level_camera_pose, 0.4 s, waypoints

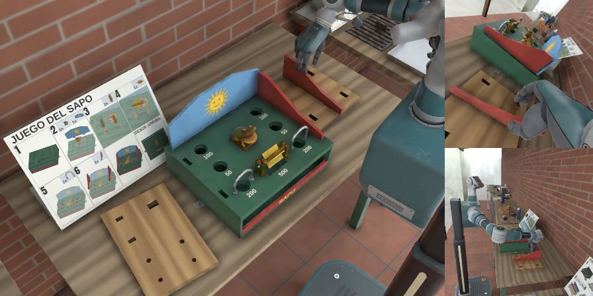R 273 1023 1204, 0 100 0, -74 0 -68, 40, tips 15 19 124, 23 74 125, 7 75 125, -10 40 66, -22 39 59. Base. Camera 1152, -1 77 64, 100 1 0
R568756551500600500426500432040t500500500i500500500m500500500r500500500l500500500 B500500500

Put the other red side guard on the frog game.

R568760551500600500426500432030t500505500i500495500m500495500r500500501
